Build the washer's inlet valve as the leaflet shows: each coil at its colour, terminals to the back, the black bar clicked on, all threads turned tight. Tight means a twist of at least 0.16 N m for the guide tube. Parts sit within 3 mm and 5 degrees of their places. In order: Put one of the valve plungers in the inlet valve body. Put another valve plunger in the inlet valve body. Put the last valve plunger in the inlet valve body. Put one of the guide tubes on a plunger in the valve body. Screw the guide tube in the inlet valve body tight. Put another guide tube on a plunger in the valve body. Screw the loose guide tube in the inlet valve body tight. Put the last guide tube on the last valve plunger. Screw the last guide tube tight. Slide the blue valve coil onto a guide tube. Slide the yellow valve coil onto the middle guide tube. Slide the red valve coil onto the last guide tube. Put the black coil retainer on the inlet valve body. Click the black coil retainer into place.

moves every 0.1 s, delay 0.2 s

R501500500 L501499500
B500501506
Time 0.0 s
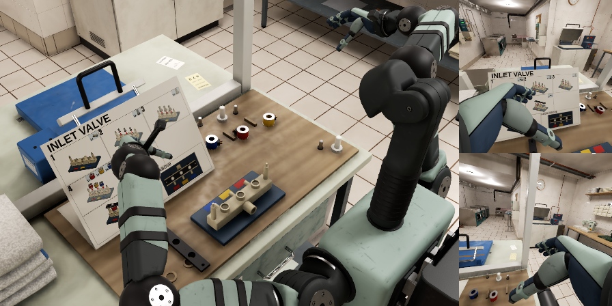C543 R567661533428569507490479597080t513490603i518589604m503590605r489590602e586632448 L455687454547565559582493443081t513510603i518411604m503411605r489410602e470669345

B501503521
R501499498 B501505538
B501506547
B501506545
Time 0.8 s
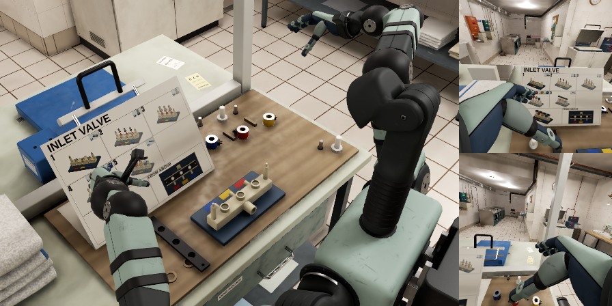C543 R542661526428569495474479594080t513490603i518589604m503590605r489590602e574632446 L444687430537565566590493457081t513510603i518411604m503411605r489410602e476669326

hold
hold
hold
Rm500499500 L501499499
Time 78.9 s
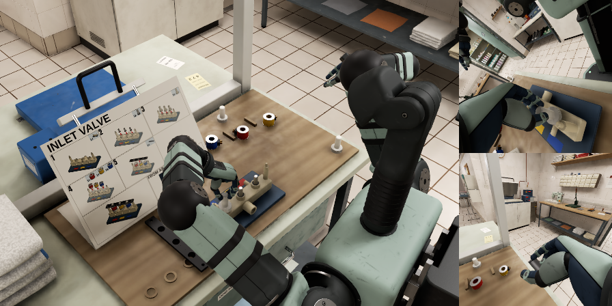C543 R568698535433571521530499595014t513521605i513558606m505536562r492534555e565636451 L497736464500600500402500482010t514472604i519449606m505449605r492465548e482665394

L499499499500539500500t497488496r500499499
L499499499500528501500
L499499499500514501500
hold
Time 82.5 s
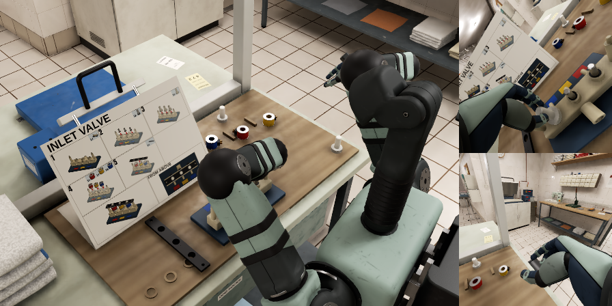C543 R568698535433571521530500596014t513521605i513558606m505536562r492534555e565636451 L498736464500600500560500420012t514472604i520449605m505448605r492466555e492652391

L501500498500549499500t499491497i499506498
L500500499500550499500t499490497m500506498r500500498
L500500499500550500500i499507498r500500498
L500500499500549500500t498491497i499505498m500505498r500500498e489517502
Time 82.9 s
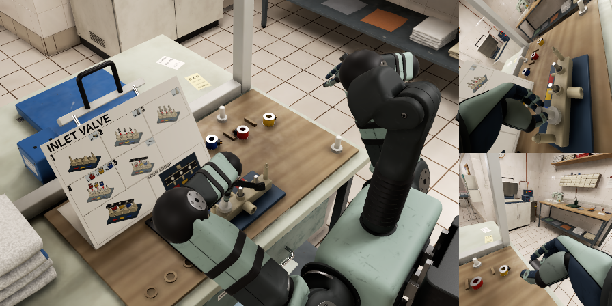C543 R568698535433571521530499596014t513521605i513558606m505537562r492534555e565636451 L497736464500600500491500400010t514472604i520449605m505449605r492466552e478659377

L500500499500549500500t498490497m500506498r500500498
L500500499500549500500t498491497i499505499m500505498r500500498
R501499499 L499500499500550500500t498493498i499504499m500504498r500499498
L499500499500549499500t498491497i499505499m500505498
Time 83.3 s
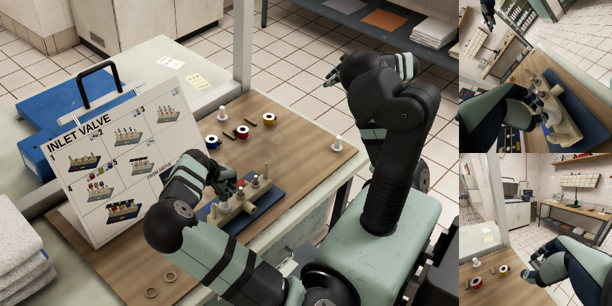C543 R568698535433571521530499595014t513521605i513558606m505537562r492534555e565636451 L497736464500600500426500432011t514472604i520449605m505449605r492466549e476664382

L499500499500549499500t498490497i499506498m500506498r500499499
L499499499500549500500t498489497
L499499499500547501500i499507498r499499499
L499499499500538500500m500507497
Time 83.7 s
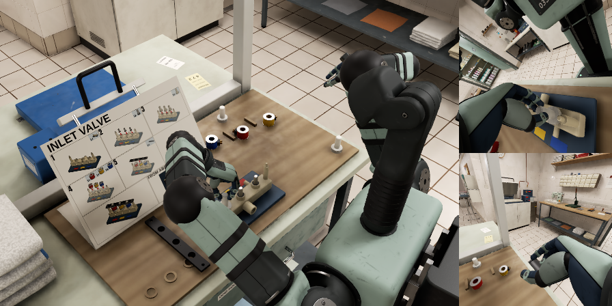C543 R568698535433571521530499595014t513521605i513558606m505537562r492534555e565636451 L496736464501600500400501491010t514472604i520449605m505448605r492465548e482665394

L499499499500528500500
L499499499500515501500
hold
hold
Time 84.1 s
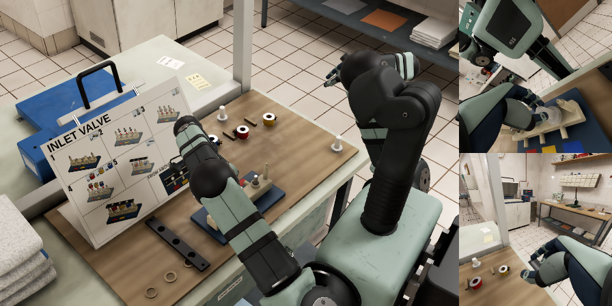C543 R569698535433571521530499595014t513521605i513558606m505536562r492534555e565636450 L496736464501600500409501542010t514471604i520449605m505448605r491464547e492668408

L499499498500500500500t498493497i499505498m500506497
L499499498500501500500t500498499i500502499m500502499
L499499499500499500500t501500500i500499500m500499500
L500499498500493501500t500501500
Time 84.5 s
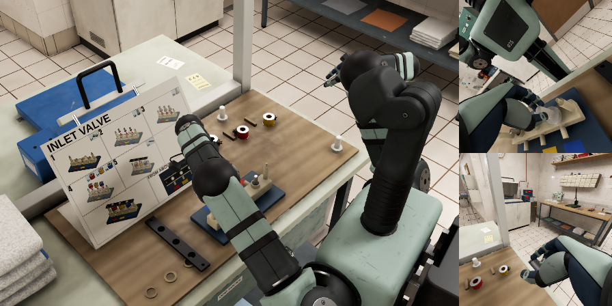C543 R568698535433571521530499596014t513521605i513558606m505536562r492534555e565636450 L496736464501600500410501544011t514471604i520449605m505448605r491464547e493669409

L500500498500476501500t500501500i500499500
L500500498500459500500t500501500m500499500
L501500498500452500500t500503500i500497500m500497500
L501499498500451501500t499505501i499495500m500496500r500501502e471496459
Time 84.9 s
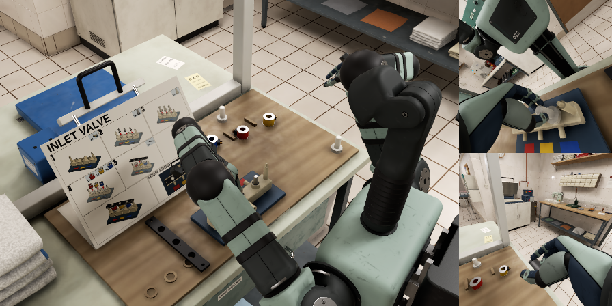C543 R568698535433571521530500596014t513521605i513558606m505536562r492534555e565636450 L496736464500600500401500512014t514473604i521446606m505445606r491464547e487666402

L502499498500451501500r501502505
L502499498500451500500t499504500i499498500m500499500r501502505
L502499499501451500500r500501505
L502499499501451501500t499497500i500503500m500503500r500500504
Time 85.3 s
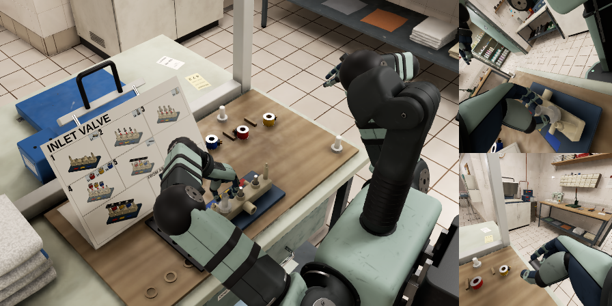C543 R568698535433571521530499596014t513521605i513558606m505537562r492534555e565636451 L496736464500600499414500450023t513477605i520442606m505442606r492466550e478665388

L502500499500451501500t499495500i500506500m500506500
L501500500500454501500e503492494
L501499500501471500500t500495500i500506500m500506500
L500499500501489500500t500496500i500506500m500500499
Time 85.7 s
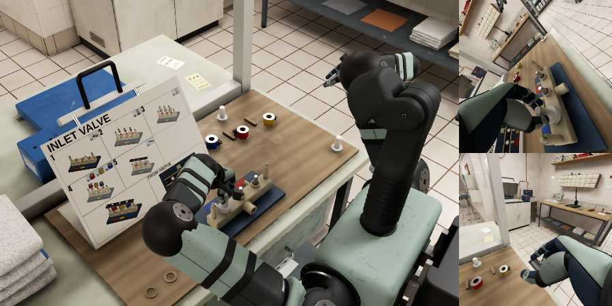C543 R568698535433571521530499596014t513521605i513558606m505536562r492534555e565636451 L497736464500600499477500403016t512474604i520447606m505446606r492466555e476662376

Lt500498500i500506500m500500499
L500500499500505500500t500497499i500502499m500504498
L500500499500524500500t501491497i499504498m500507498r500500499
L499500499500544500500t501489496i499505497m500507498r500500497
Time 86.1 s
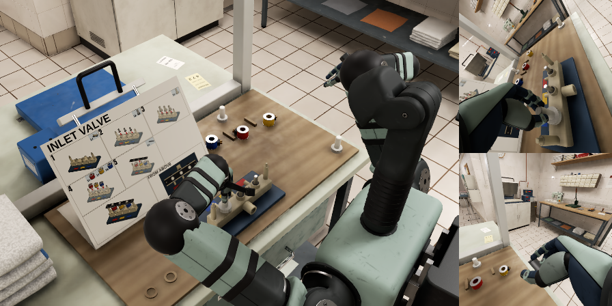C543 R568698535433571521530499596014t513521605i513558606m505536562r492534555e565636451 L497736464500600500486500401013t513474605i521450606m505446605r492466555e476661376

L499499499500554499500
L499499499500556499500t499489496i498507498m500506498
L499499499500555500500t498488496m500507498r500500498
L499499499500555500500t498487496i498509497m500508497r500500498
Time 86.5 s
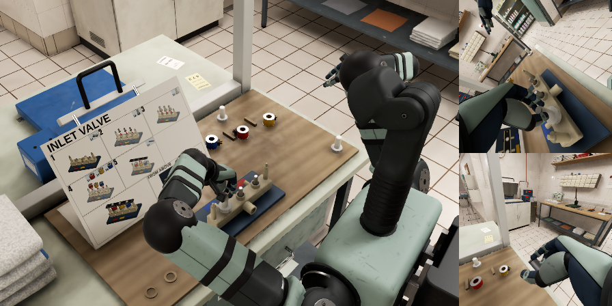C543 R568698535433571521530499596014t513521605i513558606m505536562r492534555e565636451 L497736464500600500429500430010t515472604i521449605m505448605r492466553e475664379

L499499500500555500500r500500498
L499498500500553500500t497488496r500500498
L499498499500543500500r500500498
L499498499500532500500
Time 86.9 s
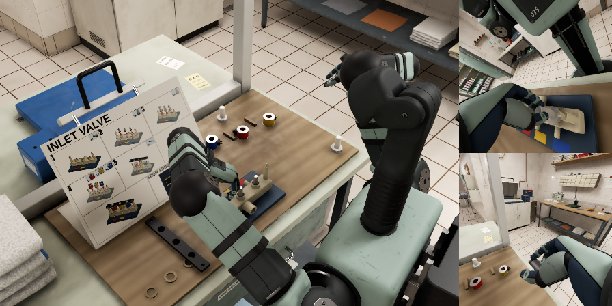C543 R568698535433571521530499595014t513521605i513558606m505537562r492534555e565636451 L496736464500600500400500504010t515471604i520449606m505448606r492466550e484666398

L499498499500517500500
Lr500499499
hold
hold
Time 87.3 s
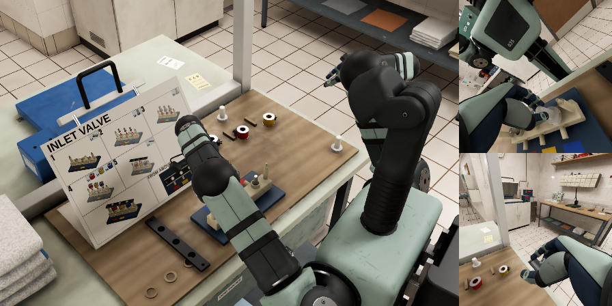C543 R568698535433571521530499596014t513521605i513558606m505536562r492534555e565636450 L496737464501600499410501543010t515471604i520449606m505448606r492466548e493669409

L500499498500500500500t496488496r500499499
hold
hold
Lt495487495
L500499498500500500500
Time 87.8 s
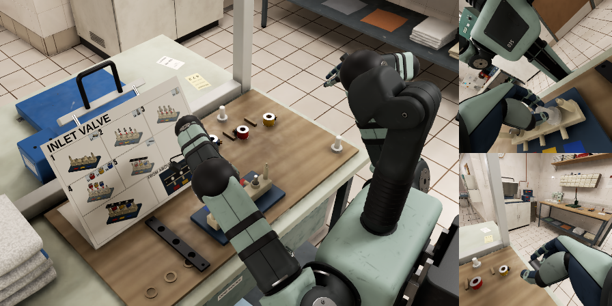C543 R568698535433571521530499596014t513521605i513558606m505536562r492534555e565636450 L497737464501600499410501543010t515471604i520450605m505449605r492464547e493669409

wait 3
Lt494488496i499507498m500507497
Lt497494498i499504499m500503499
L499498499501501501500t501500500i499500500m500500501
L499498499501500501500t500501500i500499500m500499500
L500499499500494501500
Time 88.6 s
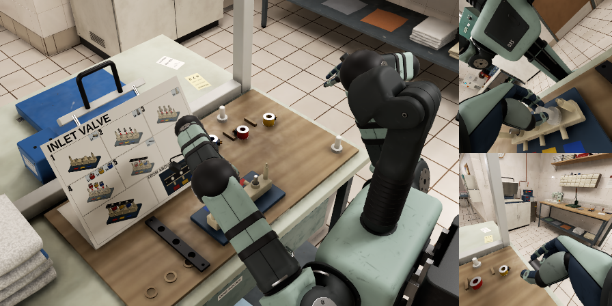C543 R568698535433571521530499596014t513521605i513558606m505536562r492534555e565636450 L496737464501600499410501543011t515472604i520449606m505448606r492464547e493669409

L500500498500476500500t499501500i500500499m500500499
L500500498500458500500t499502500i500499500m500499500
L501499497500450500500t500505500i499495500m500495500r500500501
L502499498500449500500t499505500i499494499m500495499r500501504
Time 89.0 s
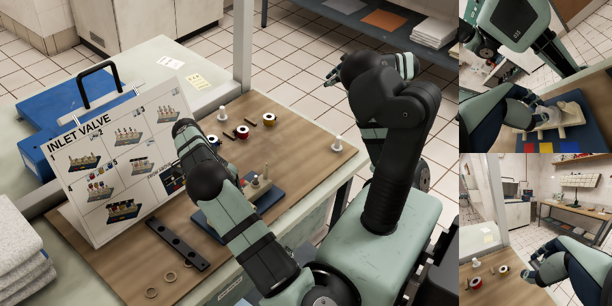C543 R568698535433571521530500596014t513521605i513558606m505537562r492534555e565636450 L496737464500600500401500510015t515473604i521447606m505446606r492464547e487666401

L502500499500449501500i499496499r500502505
L502500499500449501500t499502500i500499500m500499500r500502505e480499461
L502499499501449501500t499501500m500501500r500501504
L501499499501450501500t499503500i500499500m500499500r500500503
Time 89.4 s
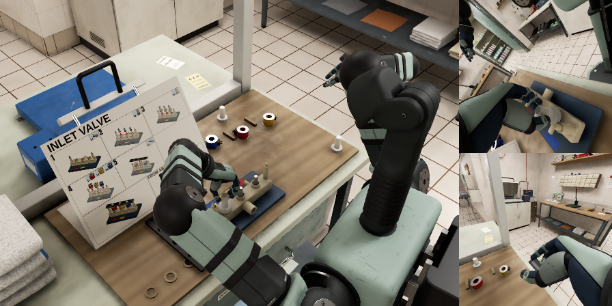C543 R568698535433571521530499596014t513521605i513558606m505536562r492534555e565636451 L497737464500600499422500438024t514478604i520442605m505441605r492466552e476664383

L501499499501454500500t499506500i500495500m500495500
L501500500501458500500t499509500i500492500m500492500
L501502500500460501500t500508500i500492500m500492500e509491507
L502502500500461501500
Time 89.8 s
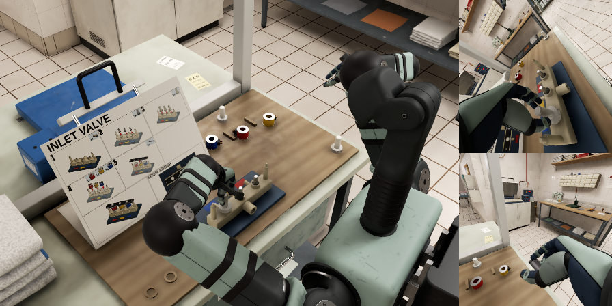C543 R568698535433571521530499596014t513521605i513558606m505536562r492534555e565636451 L497737464501600500473500404031t513482604i520439605m505439605r492466555e475662376

L501502500500461500500
L501503500500461500500
L502506500500461501500
L501507500500460501500
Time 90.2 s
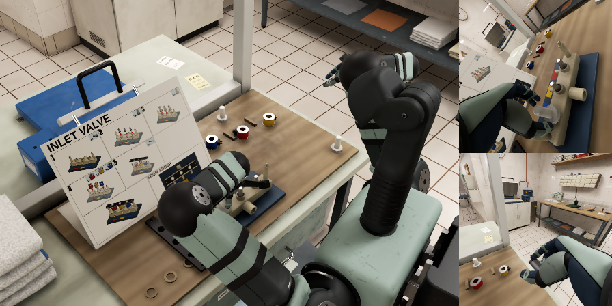C543 R568698535433571521530499596014t513521605i513558606m505537562r492534555e565636451 L497738464501600500538499408044t513488604i520432605m505432605r492466555e485655385

L501507500501460501500
L501507500501463501500e529506535
L501508499501477500500
L500509498500492500500
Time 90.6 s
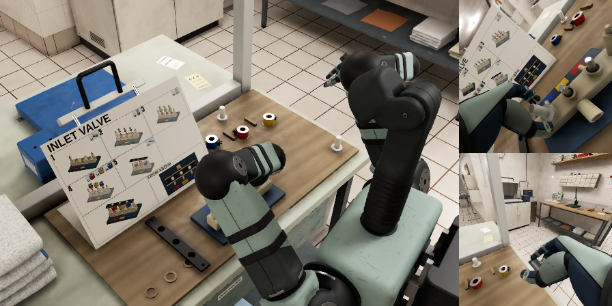C543 R568698535433571521530499595014t513521605i513558606m505537562r492534555e565636450 L498742464500600500583500444044t513489604i520432605m505432605r492466555e499654401

L499508498
L500506498
L501504499
L501502499
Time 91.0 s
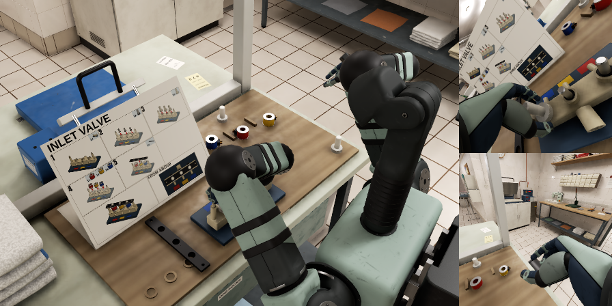C543 R568698535433571521530499596014t513521605i513558606m505537562r492534555e565636450 L498745464500600500586500450044t513489604i520432605m505432605r492466555e500657404

hold
L500500498
L500500498
hold
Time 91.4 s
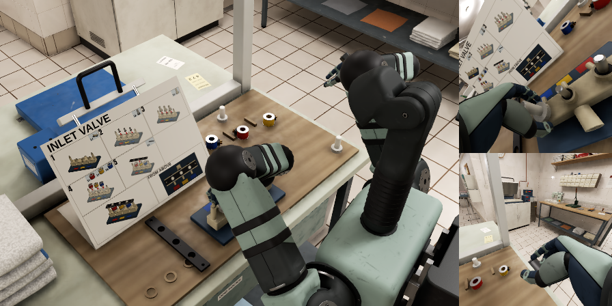C543 R568698535433571521530500596014t513521605i513558606m505537562r492534555e565636451 L498746464500600500586500450044t513489604i520432605m505432605r492466555e500657405

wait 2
Lt500496500i500503500m500504500
L501500498500501500500t500494500i500505500m500505500
L500500498500502500500m500505500
L500499499500502500500t500496500i500505500m500505500
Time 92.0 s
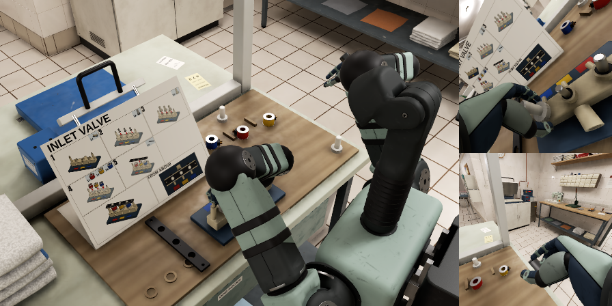C543 R568698535433571521530499596014t513521605i513558606m505536562r492534555e565636450 L498746464500600500586500449040t513487605i520434605m505434605r492466555e500657405

L500499499500502500500t500496500i500505500m500505500
L501499499501502500500t500496500i501500500m501500500
L501499498501502500500t500496500i500499500m500499500
L501499498500503500500t500492498i499505499m500505498
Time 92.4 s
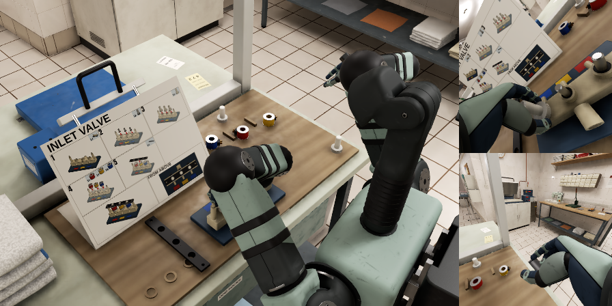C543 R568698535433571521530499596014t513521605i513558606m505537562r492534555e565636450 L498746464500600500585500447031t513482605i520438606m505438606r492466555e499657404

L501500499500506500500t501486496i499510498m500511497r500500498
L500500499500509499500m500511497
L501499498500512499500t501485496i499510498m500511497r500500497
L501499498500512500500t501482495i499510498
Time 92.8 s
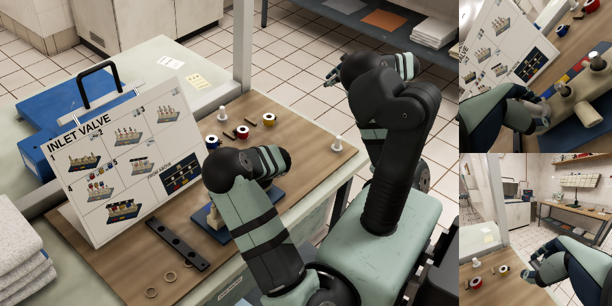C543 R568698535433571521530499596014t513521605i513558606m505537562r492534555e565636451 L498746464499600500581500441028t513479604i520439605m505439605r492466554e497657402

L502500499500512500500t500480493i499511497m500511496r500500498
L502500499500512500500t499477493i499513497m500512496r500500498
L502500499500512500500r500500498
L502500499500512500500t498478493r500500498
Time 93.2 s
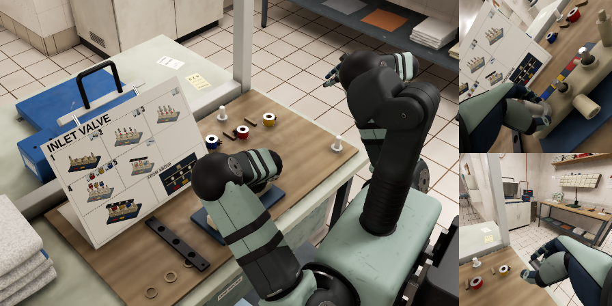C543 R568698535433571521530499596014t513521605i513558606m505536562r492534555e565636451 L497746464500600500571500429027t515479604i520439605m505440605r492466552e494656399

L502500499500510499500r500500498
L502500499500507499500
L503500499501505500500
L503500500501504500500t497478493r500499499
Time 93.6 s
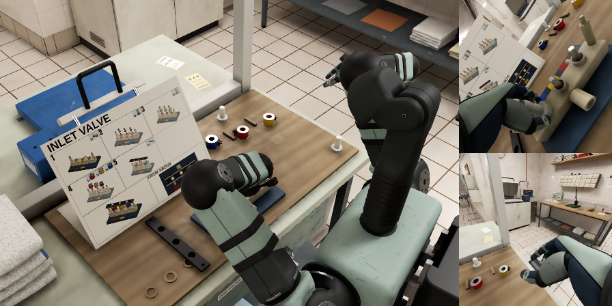C543 R568698535433571521530499596014t513521605i513558606m505537562r492534555e565636451 L497746464500600500559500419026t516479604i520439605m504440605r492466549e490656395

L503500500500505500500
L503500499500505500500t496478493
L502501499500504500500
L501501498500504500500t497478492i498511497m501513495r500499499
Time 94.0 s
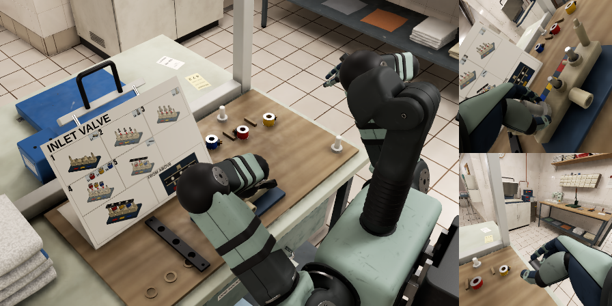C543 R568698535433571521530499596014t513521605i513558606m505536562r492534555e565636451 L497746464500600500554500416026t515479604i520440605m504440605r492465548e488657393

L501501498500505499500
L501501498499505499500
L501501498499504500500
L501501498500505500500t495479492
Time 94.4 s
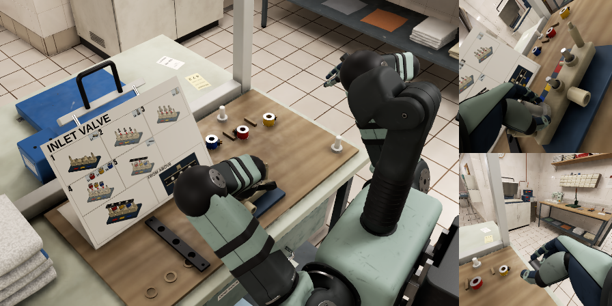C543 R568698535433571521530499596014t513521605i513558606m505536562r492534555e565636451 L498746464500600501548501412026t515478604i520441605m505440605r492464547e487657392

L502501498500508500500
L502501498500510500500
L501501498500509500500
L501501498499507499500
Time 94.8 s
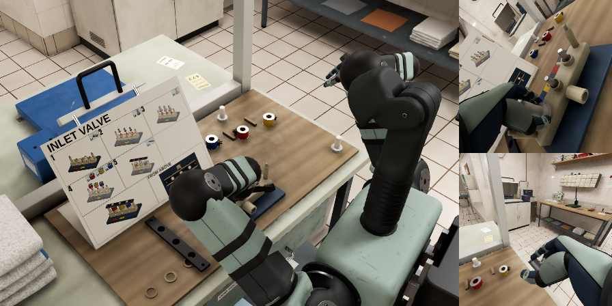C543 R568698535433571521530499596014t513521605i513558606m505536562r492534555e565636451 L497746464500600501542501409026t515478604i520440605m505440605r492464547e485658390

L502501498499505499500
L502501498500505500500
L502501498500505500500t493479492m500512496
L501499499500498500500
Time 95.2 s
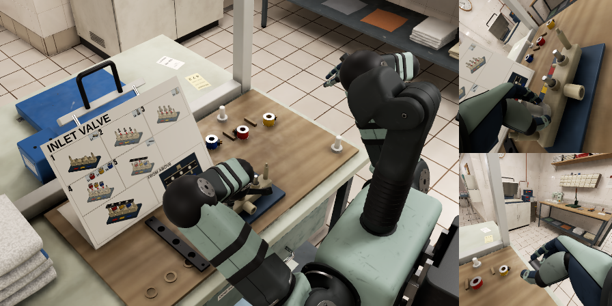C543 R568698535433571521530499596014t513521605i513558606m505536562r492534555e565636451 L497746464500600500532500405025t516478604i519440605m505440605r492464547e483659387

hold
hold
hold
hold
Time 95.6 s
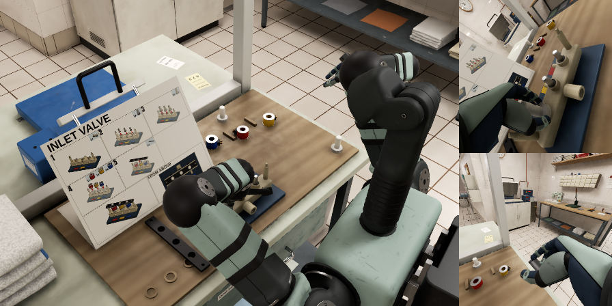C543 R568698535433571521530499596014t513521605i513558606m505537562r492534555e565636450 L498746464500600501533501406026t514479604i519441605m504440605r492464547e483658388

Lt496489497i500505499m501506498
Lt499500500i499500500m500501500
Lt500501500i500499500m500499500
hold
Lt499500500i500499500m500499500
Lt499501500i500499500m500499500
Lt499505500i500495500m500495500
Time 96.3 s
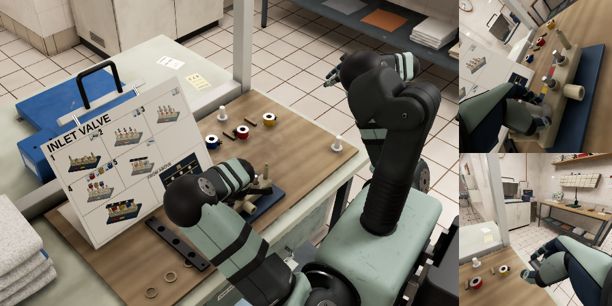C543 R568698535433571521530499596014t513521605i513558606m505536562r492534555e565636450 L498746464500600501533501406030t515481604i519439605m504438605r492464547e483658387

Lt499509500i500493500m500492500r500501504
Lt499507500m501494500r500502505
Lt499504500i500498500m501498500r500502506
Lm501501500r500501505
hold
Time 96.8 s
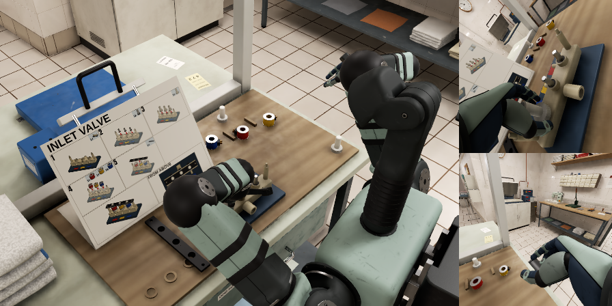C543 R568698535433571521530499596014t513521605i513558606m505536562r492534555e565636451 L498746464500600500533500406044t513488604i519432605m505431605r492466551e483658387

hold
hold
Rt500499500i500501500 Lr500500501
Rt500493501i500509501m500501510
Rt500482501i501519501m499509527
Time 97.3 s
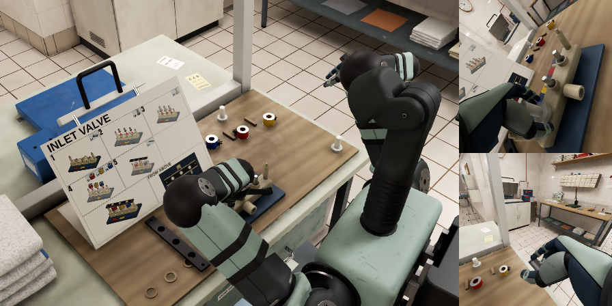C543 R568698535433571521530499596014t513521605i513558606m505537562r492534555e565636451 L498746464500600501533500406044t513489604i519433605m505432605r492467555e483658387

Rt500474499i504524499m498533539
Rt500476498i505522497m500550531
Ri506513497m501539514
Rm502524502
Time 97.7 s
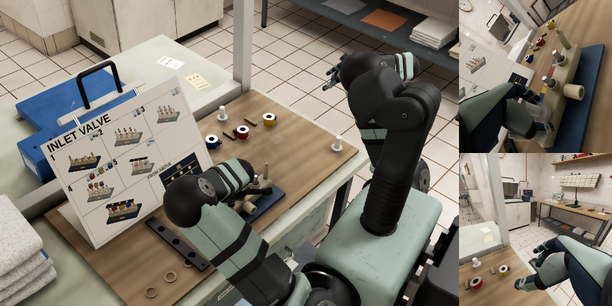C543 R568698535433571521530499596054t513500605i515580606m504555598r492534555e565636451 L498746464500600501533501406044t513489604i519433605m505432605r492467556e483658387

hold
hold
Rt500499500
hold
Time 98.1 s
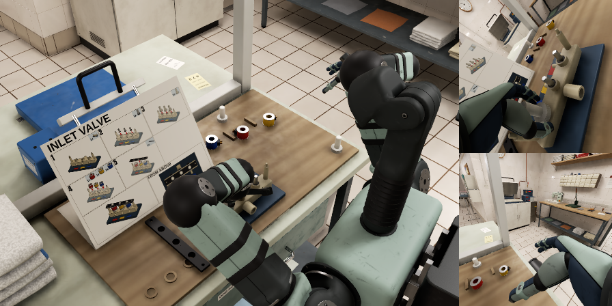C543 R568698535433571521530499596080t513489603i520589604m506589605r492534555e565636451 L498746464500600501533501406044t513489604i519433605m505432605r492467556e483658387

hold
R489504505501495496500t500501501i500495502m500499500 L500486499
R475510512502490492500t500505501i500491501m500495500 L499471498
R460516519503485488500t500508501i500488501m500492500 L494464492501497499500
R450519524504481485500t500510501i500489500m500490500 L487464484502493497500
R445522526504478484500t500510501i500490500m500490500e474525526 L476469472504486495500
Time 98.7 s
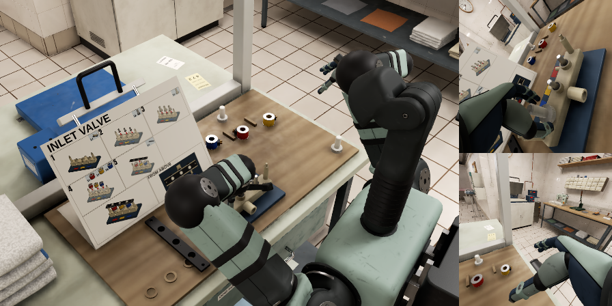C543 R561701539437576516520496598078t513493604i520582606m505586605r492534555e560639455 L497738464500600501533501406044t513489604i519433605m505432605r492467556e485653382

R444523525504478483500t500511500i500490500m500489500e475527526 L467475460507480493500
R444524524505478483500t500511500i500489500m500489500e478528525 L463478453508477492500
R445525524505478484500t500510500i500496500m500489500e482529526 L461479451508475491500
R447527524505479485500t500509500i500496500m500495500e485532528 L461480451508475491500
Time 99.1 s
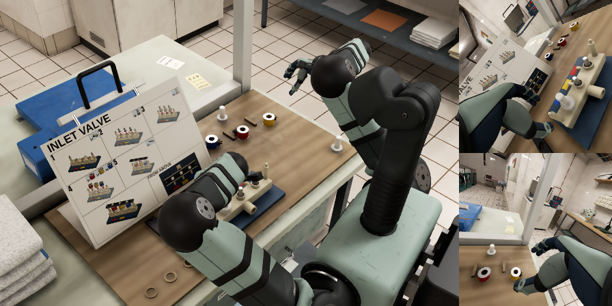C543 R538711550455589503485490598052t513505605i520569606m505573605r492534555e550650466 L486725451507599510555504416044t513489604i519433605m505432605r492467556e481651360

R448528525504480485500t500503500m500495500e488534530 L461480452507476492500
R448530525504481485500t500503500 L460481452507476492500
R450530524505481485500t500502499i500497499 L461482452507477492500e502523452
R457526521504483487500t500507499i499496499m500496499r500500498e508536538 L464484455508478495500e503525459
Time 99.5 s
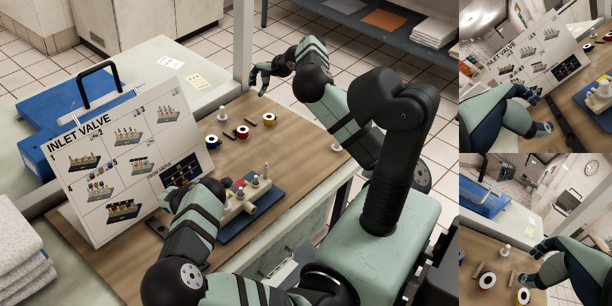C543 R515724561478598497453492588037t513514605i520563606m505564605r492534555e545664479 L468716430514596526582504443044t513489604i519433605m505432605r492467556e481657334

R465522517503486490500t500501500i500499500m500499500r500500501e516533539 L467485459508479497500e502526467
R476519513503490493500i500502500m500501500e516532533 L468485459509478499500e501529471
R486521509503494496500 L465485455511475501500e503530472
R493520505502497498500i500501500m500501500 L462485451512474501500
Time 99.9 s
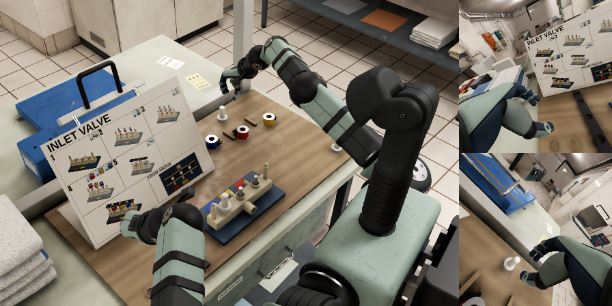C543 R499734569496600498434498575030t513518604i520560605m505561605r492534554e548676492 L453710413511591540595502469044t513489604i519433605m505432605r492467556e482666320

R498515501 L461485450512474501500
R501509499 L462486452511475501500
L463487455510475502500e500521492
R502501499 L468488460509478502500
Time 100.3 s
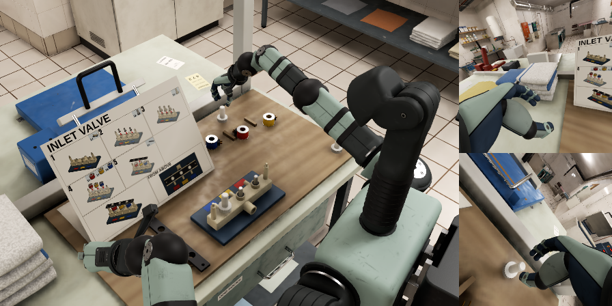C543 R494743571500600500429500571033t513517605i520562605m505563605r492534556e550685498 L434703391490581559599504512044t513489604i519433605m505432605r492467556e485682306

L475491468507483501500
L482492478505488501500
L490495487503492501500
L495496493502495501500
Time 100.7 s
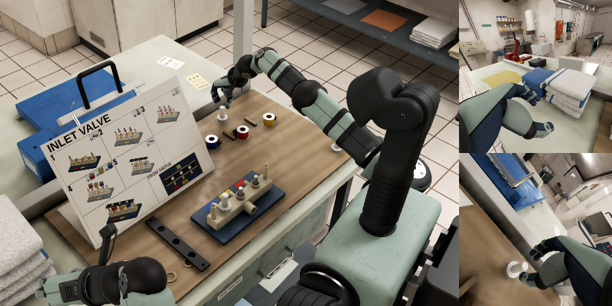C543 R494744571500600501429500571033t513516605i520562605m505563605r492534556e550685498 L421699375472572563592501540044t513489604i519433605m505432605r492467556e485688304

L498498497
L500498499500499500500
hold
L502499500
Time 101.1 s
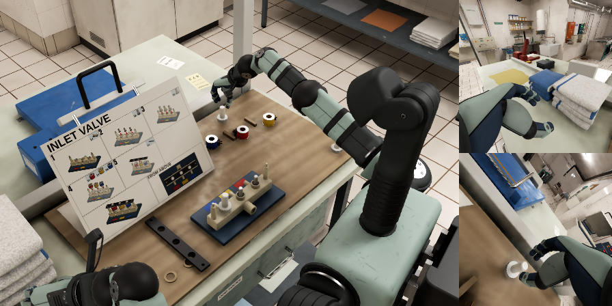C543 R494744571500600501429500571033t513516605i520562605m505563605r492534556e550685498 L418698372468571563589500545044t513489604i519433605m505432605r492467556e485688304

hold
hold
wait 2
L502499501e502494500
L503499501e502494500
